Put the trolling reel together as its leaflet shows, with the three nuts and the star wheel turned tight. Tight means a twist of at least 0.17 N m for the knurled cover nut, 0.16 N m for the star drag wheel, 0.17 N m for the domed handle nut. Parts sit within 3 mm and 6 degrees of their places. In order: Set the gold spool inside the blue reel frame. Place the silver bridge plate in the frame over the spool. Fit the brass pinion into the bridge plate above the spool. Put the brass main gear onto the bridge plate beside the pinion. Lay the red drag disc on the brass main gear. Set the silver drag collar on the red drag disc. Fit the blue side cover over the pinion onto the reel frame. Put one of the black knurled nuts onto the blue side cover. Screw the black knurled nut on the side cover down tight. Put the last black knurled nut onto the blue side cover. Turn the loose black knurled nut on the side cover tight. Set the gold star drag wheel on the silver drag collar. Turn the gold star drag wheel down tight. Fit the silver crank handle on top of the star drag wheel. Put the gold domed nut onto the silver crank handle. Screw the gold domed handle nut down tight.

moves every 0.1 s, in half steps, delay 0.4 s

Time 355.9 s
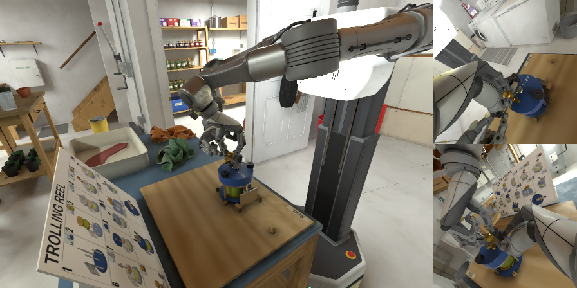C525 R505586417559534427422500437004t516535634i517563635m507548567r489546560e501528547 L512581407501600500400501502015t516465634i526434635m507434635r489454560e552502364

Rt500499500i499500500 Lt500501500i500499500m500499500
R503496499i499500500
Rt500499500i500500499 Li500499500m500499500
Ri500500499 Lt500500499
Rt500497499i500503499 Lt500502500i500497500m500497500
Rt499494500i499508500m500500502r500499504 Lt499506500i500494500m500493500r500502504
Rt498491500i499512500m500499507r500497507 Lm500493499r500503507
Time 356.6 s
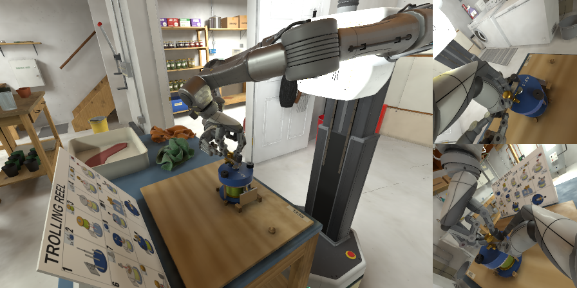C525 R505586417559534427422500437007t516533634i517565636m507548567r489546560e501528547 L512581407501600500400501503019t516468634i526432636m507432636r489454560e552502364

Rt499494500i499509500m500499506r500498508 Lt499503500m500497500r500503507
Ri500504500m500499508r500499506 Li499499500r500501506
Rm500500506r500500504 Lt500499500r500500505
Rm500500505 Lm500501500
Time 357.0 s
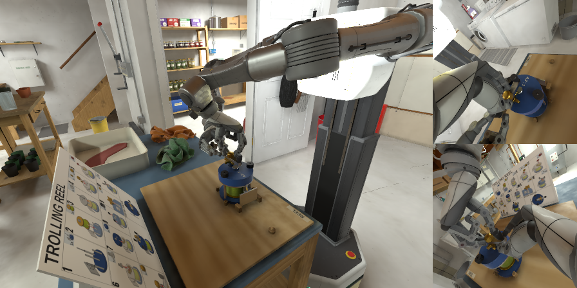C525 R505586417559534427423500437014t515529634i517570635m507548569r489546562e501528547 L512581407501600500400501503027t515471634i526428636m507427636r489455562e552502364

Rr500500502
R501496503m499500502 L504494500
R495492511 L504484500
R486488520 L504470495
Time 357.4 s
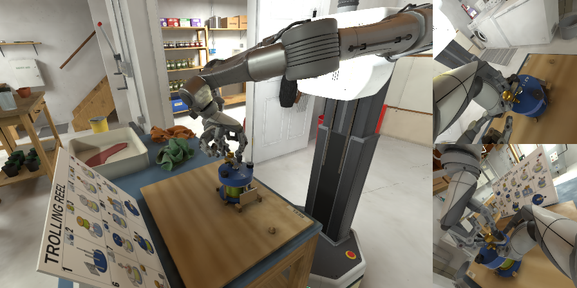C525 R505586417559534427423500437021t514525634i516577635m507547577r489544569e501528547 L512581407501600500400501503031t515473634i526426636m507426636r489457569e552502364

R475482532 L511452487e503470490
R466474543502498501500 L519442476t500502500i500499500m500498500e512458475
R460460550506492505500 L530450452t500503500i500497500m500497500e526462457
R458452550511486510500 L541464431e534448450
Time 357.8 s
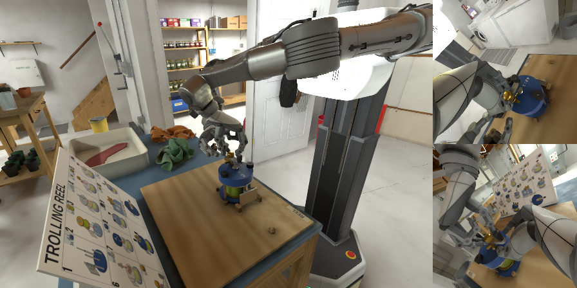C525 R504585419559534427423500437021t514524634i516577635m507547580r489544571e502528548 L512579407501600500400501503030t515472634i525426636m507426635r489457571e552501364

R463456544511484510500e504470524 L550480420e540456446
R465458539509486509500 L548482419e545470444
R475468528507488508500 L548484421
R485478517505492504500 L547482423
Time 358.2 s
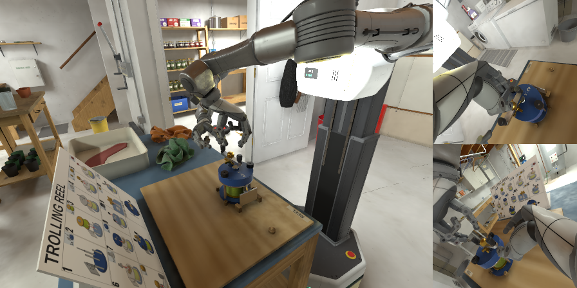C525 R496580428561537429424500435021t514524634i516577635m506547580r489544571e505526557 L515569401500600500400500503033t515474634i525425636m507425635r489457571e556493357

R496490509 L544484428
R502496501 L539488439
L528492456e526490479
R503498499 L519494471
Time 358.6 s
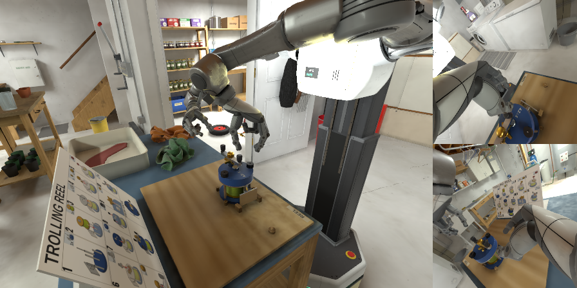C525 R489572437565546439431500427021t514524634i516577635m506547580r489544571e506519562 L525565384500600500400500503036t514475634i525423636m507423635r489457571e566485344

hold
L505498498
hold
hold
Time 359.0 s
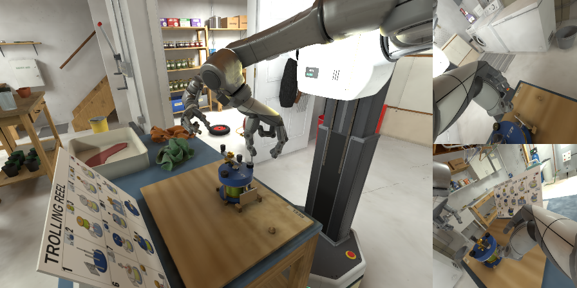C525 R488571438565547440432501426021t514524634i516577635m506547580r489544571e506518562 L532562370500600500400500503036t514475634i525423636m507423635r489457571e576482334

hold
hold
hold
hold
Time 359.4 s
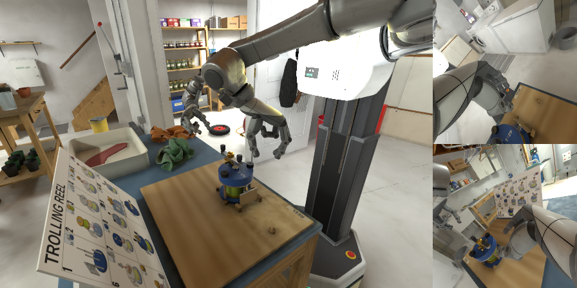C525 R487571438565546440432501426021t514524634i516577635m506547580r489544571e506518562 L533562369501600500400501503036t514475634i525423636m507423635r489457571e577482334

hold
hold
hold
hold
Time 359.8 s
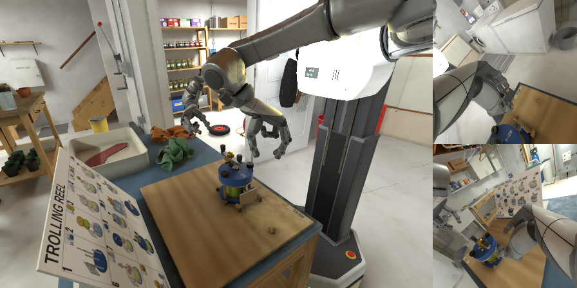C525 R488571438565547440432501426021t514524634i516577635m506547580r489544571e506518562 L533562369501600500400501503036t514475634i525423636m507423635r489457571e577482334

hold
hold
hold
hold
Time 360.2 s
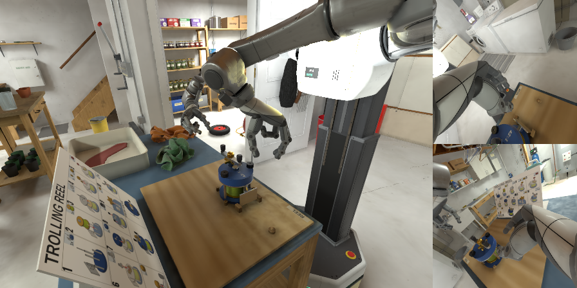C525 R488571438565546440432501426021t514524634i516577635m506547580r489544571e506518562 L533562369501600500400501503036t514475634i525423636m507423635r489457571e577482334

done
